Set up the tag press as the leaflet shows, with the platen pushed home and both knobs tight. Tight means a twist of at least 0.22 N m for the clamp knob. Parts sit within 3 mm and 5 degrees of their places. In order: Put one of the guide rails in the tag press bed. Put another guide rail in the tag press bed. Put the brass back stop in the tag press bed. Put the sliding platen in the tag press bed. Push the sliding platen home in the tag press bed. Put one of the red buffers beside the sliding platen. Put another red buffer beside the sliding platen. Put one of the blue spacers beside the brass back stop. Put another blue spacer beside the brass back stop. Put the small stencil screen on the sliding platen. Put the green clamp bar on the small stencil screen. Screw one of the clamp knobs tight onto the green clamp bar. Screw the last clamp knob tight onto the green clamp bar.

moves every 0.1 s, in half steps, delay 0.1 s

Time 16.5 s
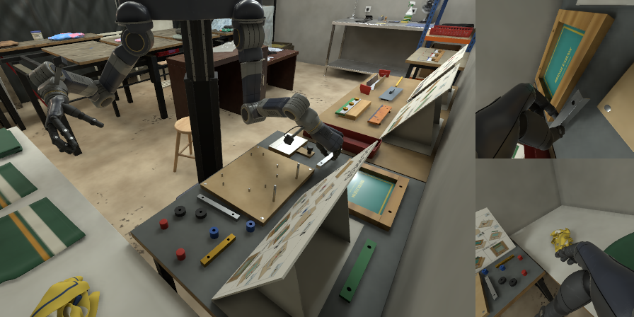C535 R389587408575564486482500402096t515488623i521606624m504606625r487607622l472604602e350595509 L579630439536587534431500572002t515467624i516443626m506456564r490459557l478459552e514616505

L429498511501536502500
L427498508501538502500
L428498502500538500500t505467485r499498499
L428498498500536500500
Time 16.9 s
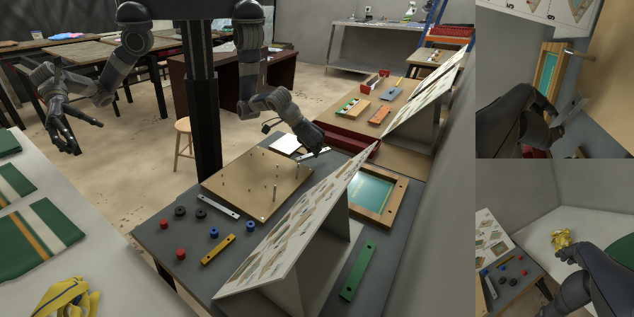C535 R389587408575564486482500402096t515488623i521606624m504606625r487607622l472604602e350595509 L563628440544587523454500589003t515467624i516443626m507455562r490458556l478458551e509618518

L426498495500536500500
L426498492500536500500
L427498489500536500500
L427498485501538502500
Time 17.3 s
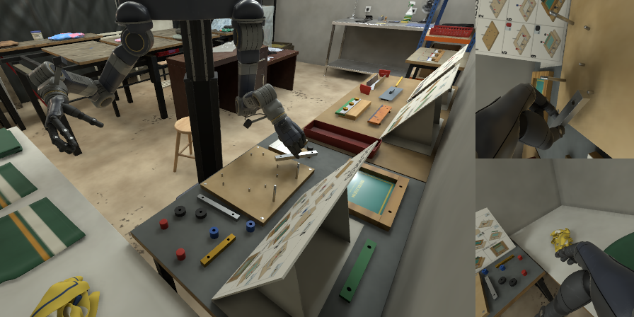C535 R389587408575564486482500402096t515488623i521606624m504606625r487607622l472604602e350595509 L547628438550586510480500598003t515467624i516443626m507455562r490457556l478458551e506617527

L426498480501538502500
L426498476498538501500
L425498474498536501500
L425498471501536502500
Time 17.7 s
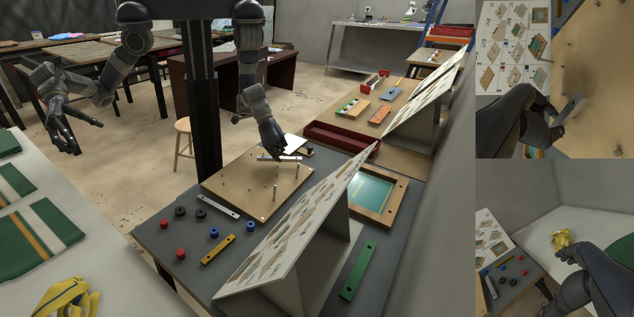C535 R389587408575564486482500402096t515488623i521606624m504606625r487607622l472604602e350595509 L531628433550586495509500600003t515467624i516443626m507455562r490457556l478458551e507617530

L426498468501538502500
L426498464498538501500
L425498460498536501500
L425498455500536500500
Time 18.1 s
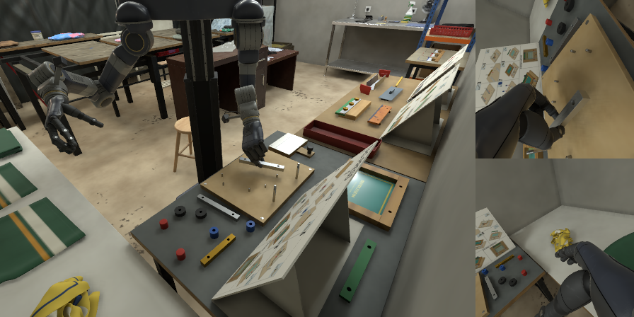C535 R389587408575564486482500402096t515488623i521606624m504606625r487607622l472604602e350595509 L514628425547587482536500593003t515467624i516443626m507455562r490457556l478458551e508617526

L426496454500536500500
L432498455499534503500
L451506467499526503500
L472512482498516501500
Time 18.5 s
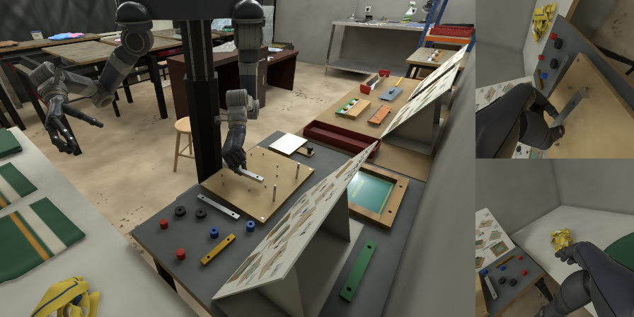C535 R389587408575564486482500402096t515488623i521606624m504606625r487607622l472604602e350595509 L497628414540587471559500580003t515467624i516443626m507455562r490457556l478458551e510618515

L488508496
hold
hold
hold
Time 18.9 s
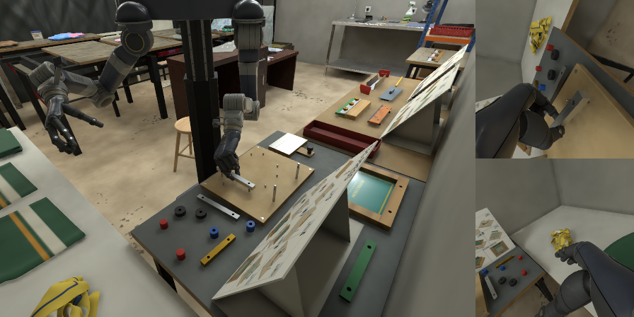C535 R389587408575564486482500402096t515488623i521606624m504606625r487607622l472604602e350595509 L493629411538587467565500576003t515467624i516443626m507455562r490457556l478458551e510618513

Lt506467485i506532483
hold
L504498502
hold
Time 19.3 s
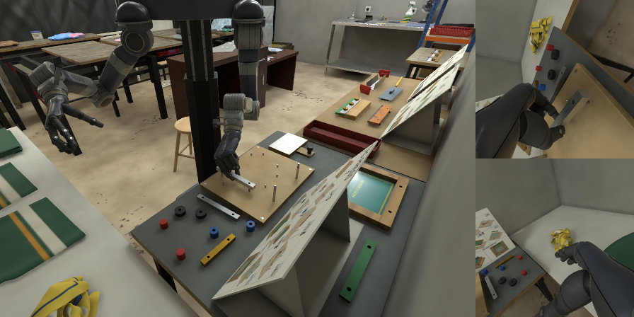C535 R389587408575564486482500402096t515488623i521606624m504606625r487607622l472604602e350595509 L493629411538587467565500576003t516467624i516443626m507455562r490457556l478458551e510618513

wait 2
L501502502
L500506500498500501500
L500508500497498502500
L500510500
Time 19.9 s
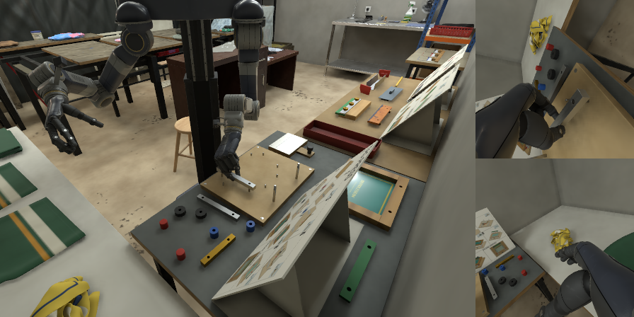C535 R389587408575564486482500402096t515488623i521606624m504606625r487607622l472604602e350595509 L493630411538587467565501576003t516467624i516443626m507455562r490457556l478458551e510618514

L501510502
L501510502
L501510502
L501510502498500501500
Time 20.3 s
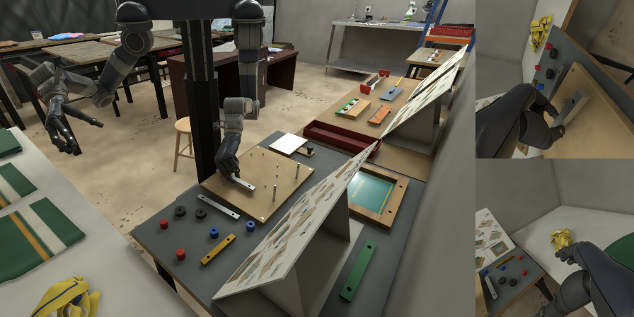C535 R389587408575564486482500402096t515488623i521606624m504606625r487607622l472604602e350595509 L493632411537586467564502577003t516467624i516443626m507455562r490457556l478458551e510618515

L501510502
L502508503
hold
hold
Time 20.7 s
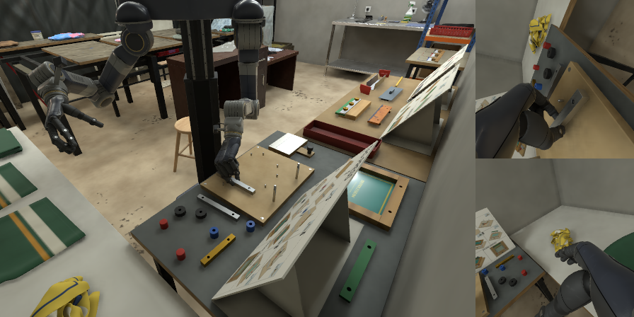C535 R389587408575564486482500402096t515488623i521606624m504606625r487607622l472604602e350595509 L493634411537586466564503577003t516467624i516443626m507455562r490457556l478458551e510618516

Lt504472488i505528486
Lt502488496i502512495
Lt500501500i500499500
Lt500502500i500498500
Lt500503500i499498500
Lt501504500i500497500
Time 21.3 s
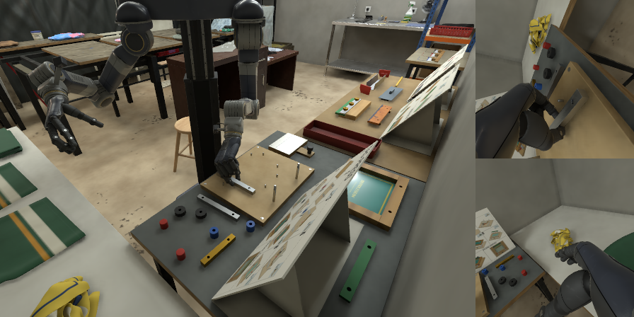C535 R389587408575564486482500402096t515488623i521606624m504606625r487607622l472604602e350595509 L493635411537586466564503577006t515469624i516440626m507455562r490457556l478458551e510618517

Lt500510500i499489499m500501504r500502504l501502502
Lt501517500i500481499r500501503l500501503
Lt501518500i499482499m500501508r500502507l501502506
Lt502515500i500493500r500500504
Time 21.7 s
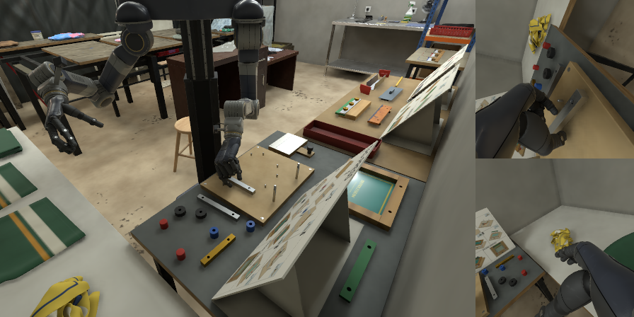C535 R389587408575564486482500402096t515488623i521606624m504606625r487607622l472604602e350595509 L493635411537586466564503577023t514479624i515426625m507456566r490458559l478460553e510618517

Li500501501m500500506r500500504l500500503
Lm500500504r500500502l500500502
L503498501t502502500i500502500r500500502l500500502
L503486501t502500500
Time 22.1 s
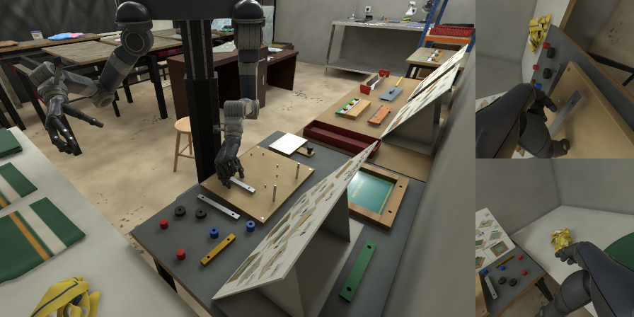C535 R389587408575564486482500402096t515488623i521606624m504606625r487607622l472604602e350595509 L493635411537586466564502577034t515489624i515424626m507457573r490459564l478460558e510618516

L500470500t501498501m500500501r500500501
L488464481502498503500t500493501r500501501
L474468455507496507500t499493500
L462480436511496510500t499494500r500501501
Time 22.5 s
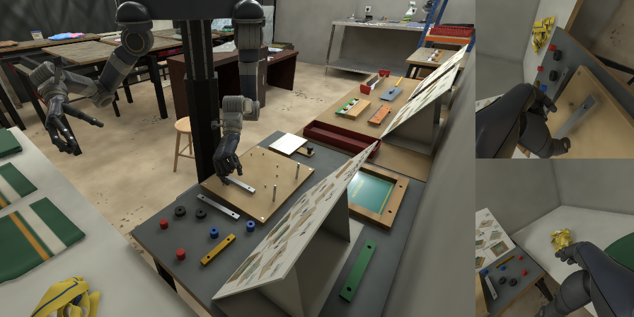C535 R389587408575564486482500402096t515488623i521606624m504606625r487607622l472604602e350595509 L491629408536588468563503577031t516486625i515425625m507457574r490459565l478460559e510617512

L457494428512496511500
L458500429512494511500
L462502436509494511500
L473508458505496508500
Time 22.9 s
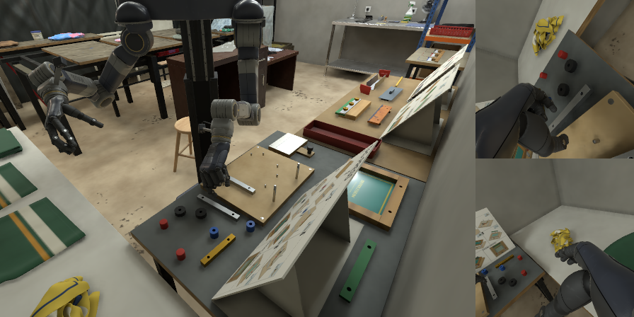C535 R389587408575564486482500402096t515488623i521606624m504606625r487607622l472604602e350595509 L482628393530593478560500580026t515482624i515424625m507457574r490460566l478460559e509613491

L487518480503498505500
L497516495
L501506502
hold
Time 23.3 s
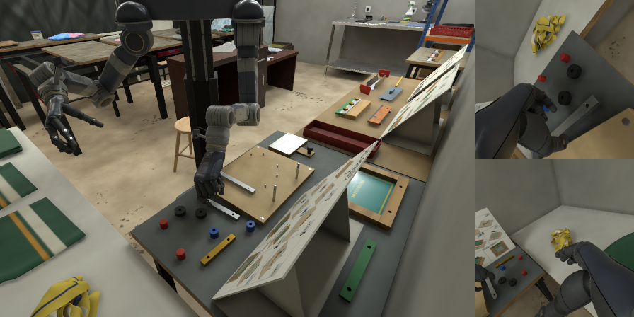C535 R389587408575564486482500402096t515488623i521606624m504606625r487607622l472604602e350595509 L479631388528594481559499581026t515482624i515424625m507457574r490460566l478460559e507610485

hold
L503514501t500498500i500502500
L503528501t500496500i500504500
L501534502500502500500t500496500i500504500
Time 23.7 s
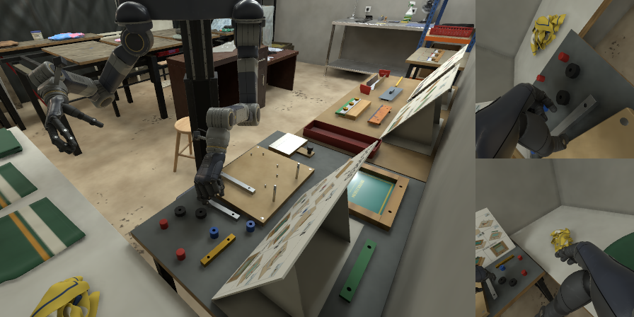C535 R389587408575564486482500402096t515488623i521606624m504606625r487607622l472604602e350595509 L479634388528594480559499581025t515481624i515425625m507457574r490460566l478460559e508610486

L501530502t500495500i500504500
L502520503t500497500i500504500
Lt500497500i500504500
Lt500497500i500504500
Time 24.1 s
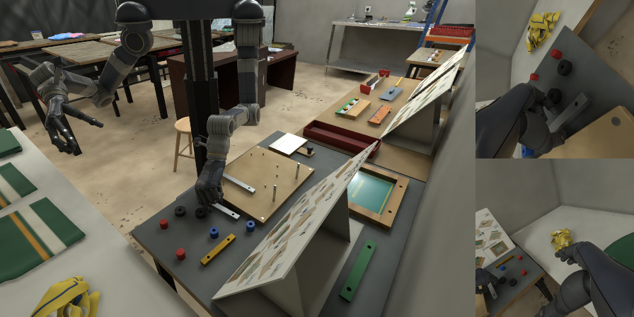C535 R389587408575564486482500402096t515488623i521606624m504606625r487607622l472604602e350595509 L479639388528594480560499580015t515473624i515430625m507457574r490460566l478460559e508611487

L503500501498500501500t500497500i499504500
L501498502t500497500i500504500
Lt500497500i500505500
Lt500497500i500505500
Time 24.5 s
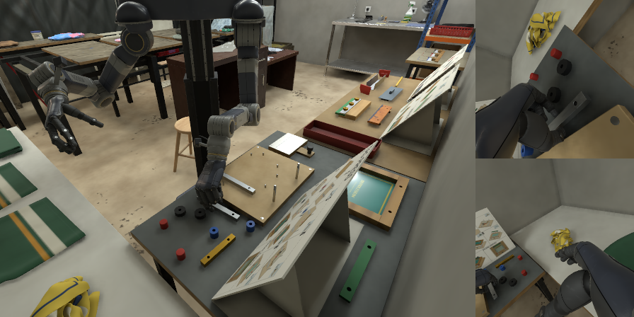C535 R389587408575564486482500402096t515488623i521606624m504606625r487607622l472604602e350595509 L479639388527594480560500580009t515470624i515435625m507457574r490460566l478460559e508611488

Lt500497500i500505500
Lt500497500i501505500
Lt500501500i501505500
Lt501489497i502511496m500500499r500500499
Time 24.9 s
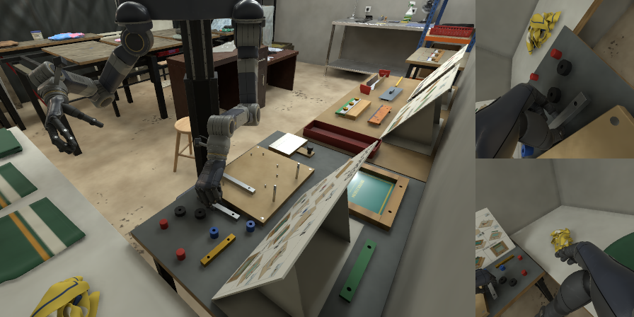C535 R389587408575564486482500402096t515488623i521606624m504606625r487607622l472604602e350595509 L479639388527594480560500580005t515468624i516439626m507457574r490460566l478460559e508611488

Lt503477491i504522490m500500497r500500497l501500498
Lt504466485i506530484
Lt504468485i505529485m500500497r500500497l501499497
Li504530484m500500497r500500497
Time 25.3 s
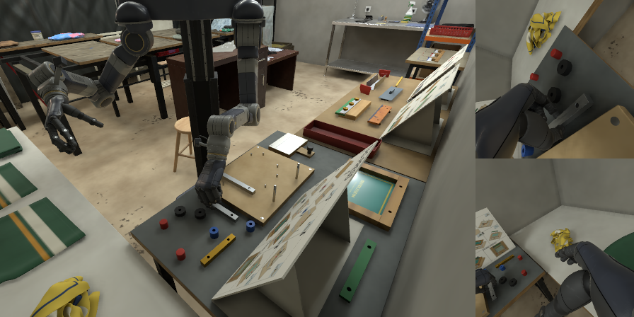C535 R389587408575564486482500402096t515488623i521606624m504606625r487607622l472604602e350595509 L479639388527594480560500580002t515466624i517442625m507457572r490460563l479460557e508611488

Lm500500497l500500498
Lt505469486m500500497r500500497l500500498
hold
Lm500500497r500499497l500499498
hold
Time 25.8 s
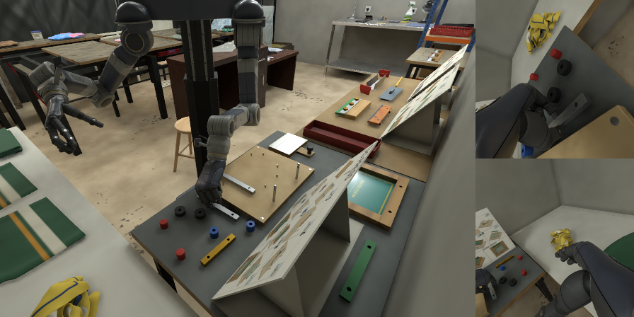C535 R389587408575564486482500402096t515488623i521606624m504606625r487607622l472604602e350595509 L479639388527594480560500580002t515466624i516442625m507456567r490460559l478460554e508611488

Li506529485m500500497r500499498l500499498
L503486501
L504464502m500499498r500499498l500499498
L510444512
L523430533
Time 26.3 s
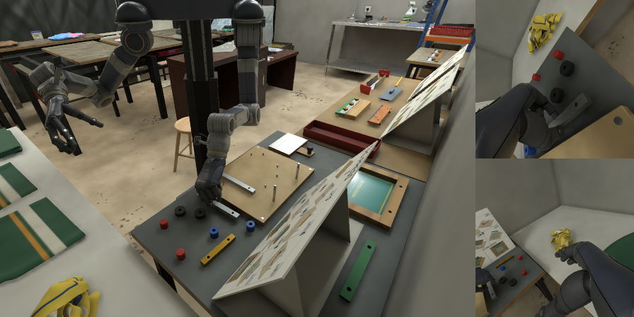C535 R389587408575564486482500402096t515488623i521606624m504606625r487607622l472604602e350595509 L479636388527594480560500580002t515466624i516442625m507456564r490459557l478458552e508611487

L541442557500502500500
L558472577
L567496588503504501500
L566504591
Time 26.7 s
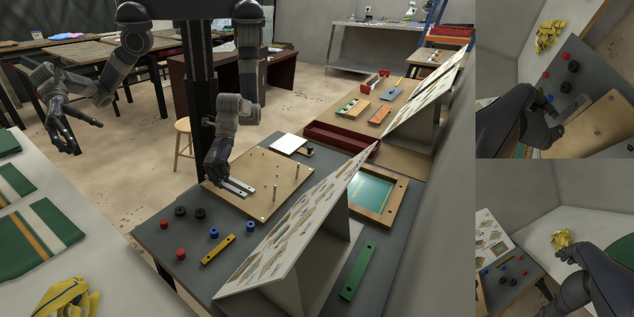C535 R389587408575564486482500402096t515488623i521606624m504606625r487607622l472604602e350595509 L487625399527594479560501580003t515466624i516442625m507455564r490458556l478458551e510613493

L566506591502502499500
L566508591500502500500
L566508591500504500500
L566506591502504499500t506468485m500500499r500499500
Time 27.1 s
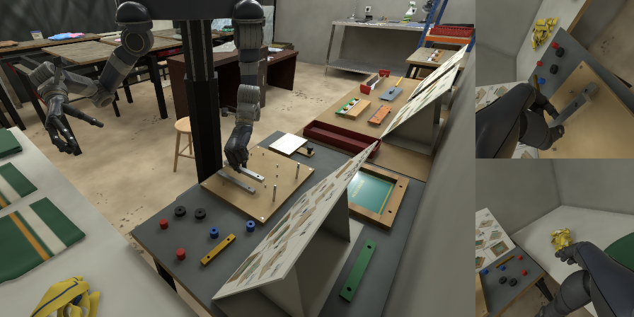C535 R389587408575564486482500402096t515488623i521606624m504606625r487607622l472604602e350595509 L501626418526594478562501578003t515466624i516442625m507455564r490458556l478458551e510617512

L566506591
L565506589502502499500
L553510573
L534516547500502500500
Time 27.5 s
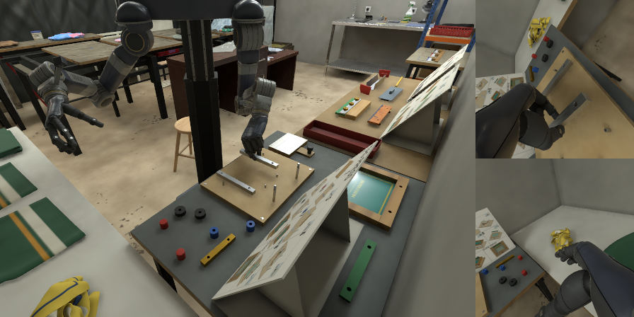C535 R389587408575564486482500402096t515488623i521606624m504606625r487607622l472604602e350595509 L515627437526594478564500577003t515466624i516442625m507455563r490457556l478458551e505617530

L519516526
L509508511
hold
hold
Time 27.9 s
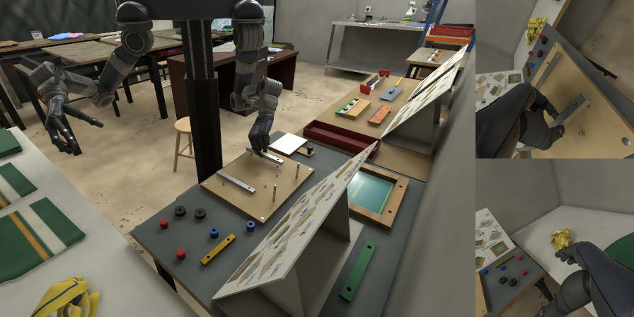C535 R389587408575564486482500402096t515488623i521606624m504606625r487607622l472604602e350595508 L519629444526594477565501576003t515466624i516442625m507455563r490457556l478458551e501615536

hold
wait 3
L499500503
hold
hold
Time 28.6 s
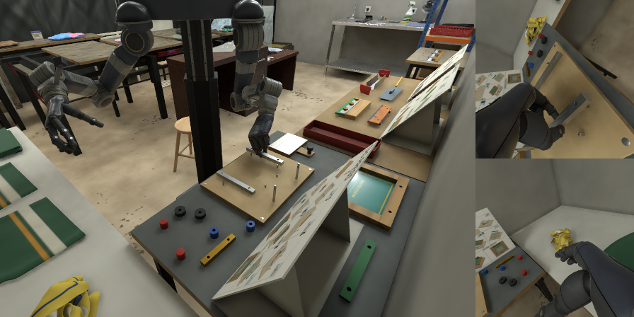C535 R389587408575564486482500402096t515488623i521606624m504606625r487607622l472604602e350595509 L519629444526594478565500576003t515466624i516442625m507455563r490457556l478458551e501615536

hold
L503502501
L503506501
L501508502498500501500
L501510502
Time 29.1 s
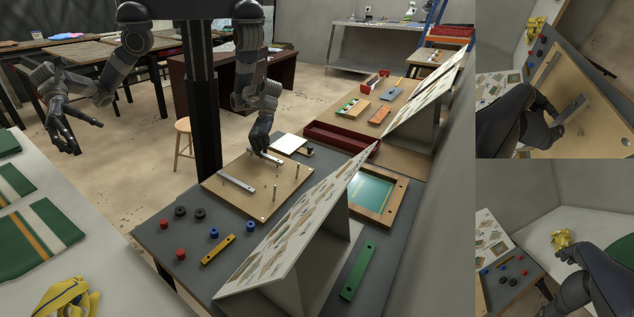C535 R389587408575564486482500402096t515488623i521606624m504606625r487607622l472604602e350595509 L519630443526594478565500576003t515466624i516442625m507455563r490457556l478458551e501615536

L501510502498500501500
L501510502
L502512503
L501510502
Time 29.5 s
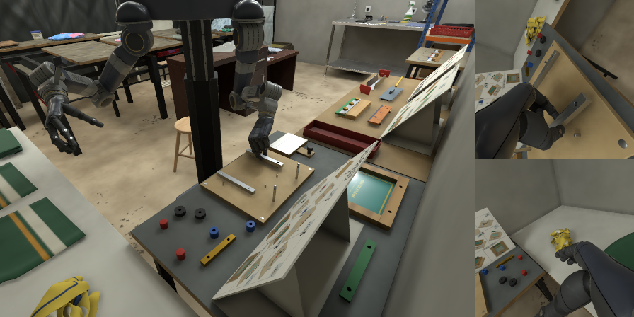C535 R389587408575564486482500402096t515488623i521606624m504606625r487607622l472604602e350595509 L519633443525594477565501576003t515466624i516442625m507455563r490457556l478458551e501615538

L501508502
L501506502
hold
hold
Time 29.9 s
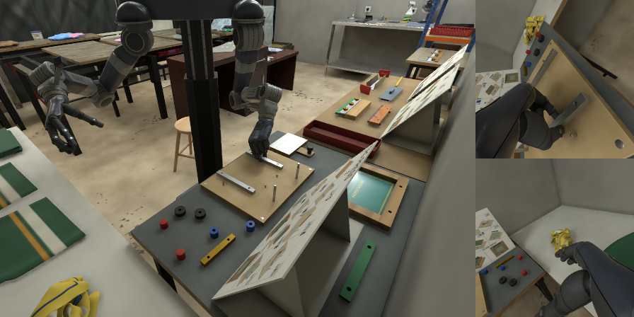C535 R389587408575564486482500402096t515488623i521606624m504606625r487607622l472604602e350595509 L519634443525594477565501576003t515466624i516442625m507455563r490457556l478458551e500615539

L501500502
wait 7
Lt504477491i504521491
Lt501493498i501506498
Lt500501500i500499500
Lt500502500i500498500
Lt500503500i499497500
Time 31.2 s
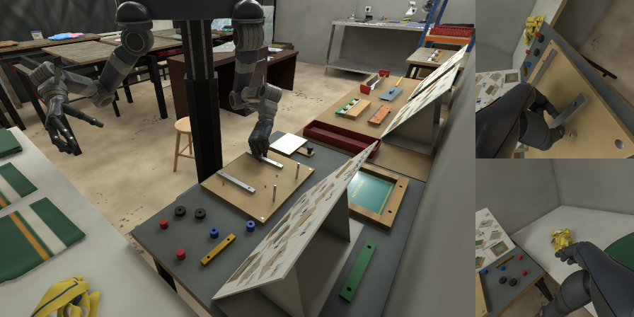C535 R389587408575564486482500402096t515488623i521606624m504606625r487607622l472604602e350595508 L519634444525594477565501576005t515468624i516440625m507455563r490457556l478458551e500615539

Lt500504500i499496500m500500501
Lt500513500i499487500m500500502r500503503l500500503
Li500487500m500501507r500502506l501502505
Lm500501505r500501505l501503506
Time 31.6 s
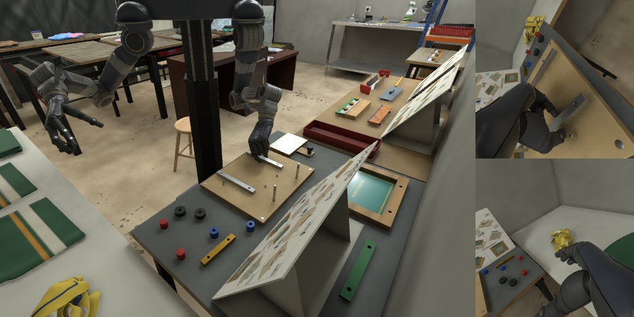C535 R389587408575564486482500402096t515488623i521606624m504606625r487607622l472604602e350595508 L519634443525594477565501576017t515476624i515432625m507455564r490459557l478458552e500615539

Lm499500506r500500503l500501503
Lm499500505r500500502l500500502
Lm500500505r500500502l500500502
Lm500500503
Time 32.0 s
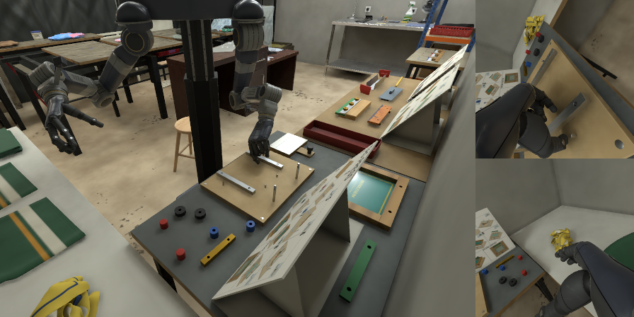C535 R389587408575564486482500402096t515488623i521606624m504606625r487607622l472604602e350595509 L519634443525594477565501576026t515482624i515425625m506456572r490460562l478460557e500615539

Lr500500502
L501494502r500500502l500500501
L501476502500498500500
L499460494501496502500r500500502
L490464469505486508500l501501501
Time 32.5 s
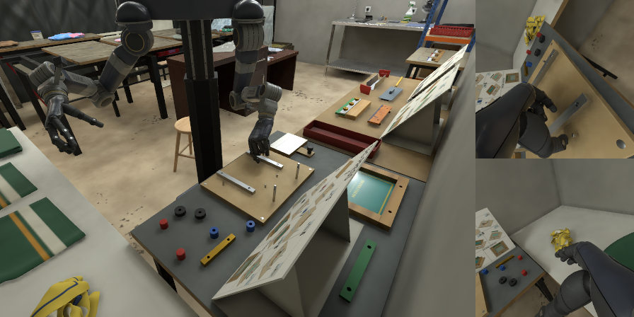C535 R389587408575564486482500402096t515488623i521606624m504606625r487607622l472604602e350595508 L519632443526594477564501577027t515482624i515425625m506456574r490460565l478460559e501615538

L482478445511476514500
L480490435512472516500
L477496434511470517500
L476498435510470520500
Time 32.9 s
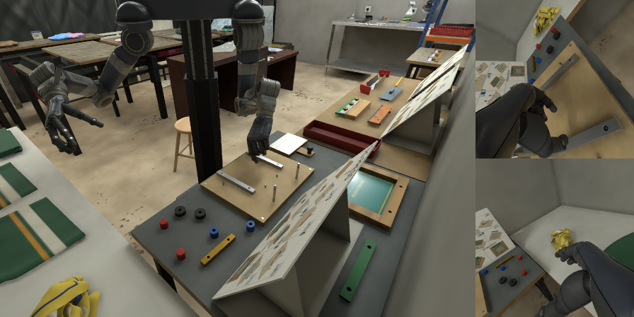C535 R389587408575564486482500402096t515488623i521606624m504606625r487607622l472604602e350595508 L516627433520597487552501585027t515482624i515425625m506456574r490460566l479461560e507618524

L479498436508470521500
L479500436506470520500
L479500436506468520500
L479500436504468521500
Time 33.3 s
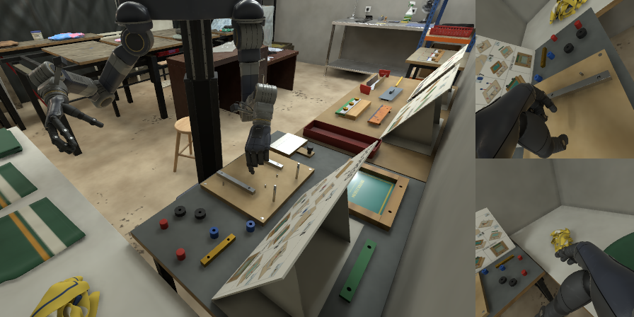C535 R389587408575564486482500402096t515488623i521606624m504606625r487607622l472604602e350595509 L510627419507600497531500595027t515482624i515425625m506456574r490460566l479461560e511617509

L480500437503470520500
L480500437501470521500
L480500437499470522500
L480500437498470520500
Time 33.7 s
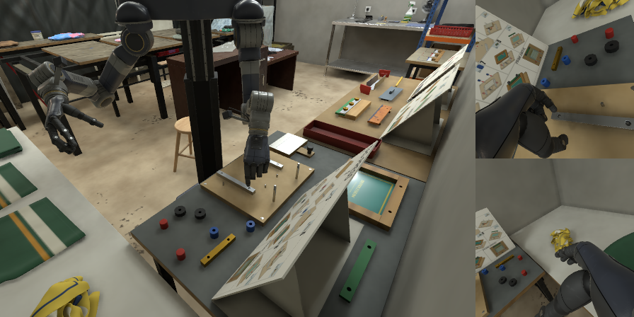C535 R389587408575564486482500402096t515488623i521606624m504606625r487607622l472604602e350595509 L505628405492600501508500600027t515482624i515425625m506456574r490460566l479461560e512615497

L480500437498470520500
L478500438497470521500
L479500440495470522500
L479500440494470520500
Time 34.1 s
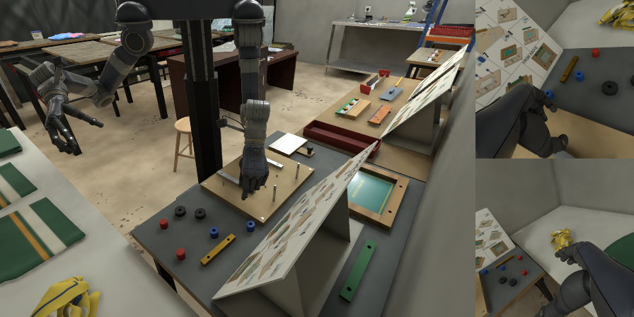C535 R389587408575564486482500402096t515488623i521606624m504606625r487607622l472604602e350595509 L499628390477597497485500599027t515482624i515425625m506456574r490460566l479461560e511611489

L479500440494470520500
L479500440493468519500
L479500440491468520500
L477502441488470519500
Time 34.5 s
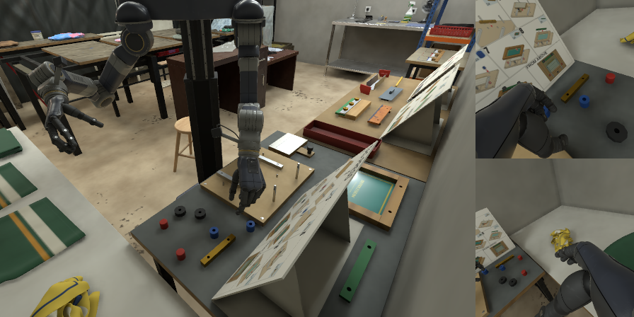C535 R389587408575564486482500402096t515488623i521606624m504606625r487607622l472604602e350595509 L494628376464592486463500593027t515482624i515425625m506456574r490460566l479461560e508608482

L478502443488470519500
L478500443487470517500
L477500441487468517500
L478502443488470515500
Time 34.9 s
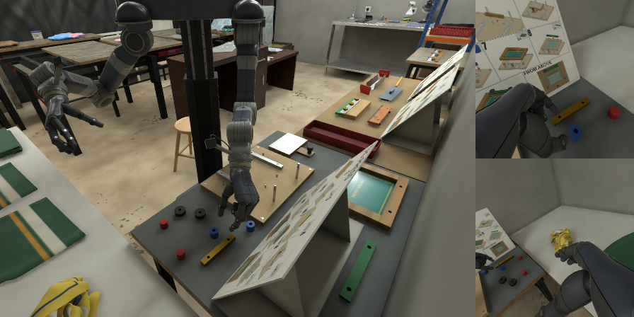C535 R389587408575564486482500402096t515488623i521606624m504606625r487607622l472604602e350595509 L488628362456585470443500582027t515482624i515425625m506456574r490460566l479461560e503604476

L480504449487472513500
L487514468489480509500
L495520484493490504500
L500512496
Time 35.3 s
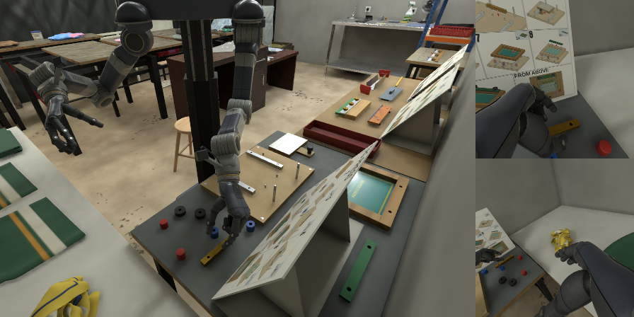C535 R389587408575564486482500402096t515488623i521606624m504606625r487607622l472604602e350595509 L484630350456577455428500570027t515482624i515425625m506456574r490460566l479461560e499599470

hold
hold
hold
L504514502t500496500i500504500
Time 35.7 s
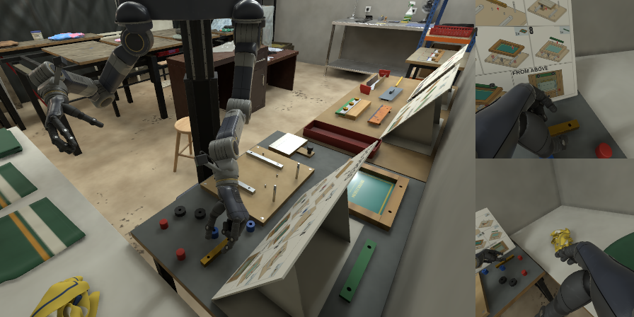C535 R389587408575564486482500402096t515488623i521606624m504606625r487607622l472604602e350595509 L483632349456577453427500569027t515482624i515425625m506456574r490460566l479461560e498599470

L504530502
L503536505t500496500i500504500
L502530503501500502500t500496500i499504500
L502516503i499504500
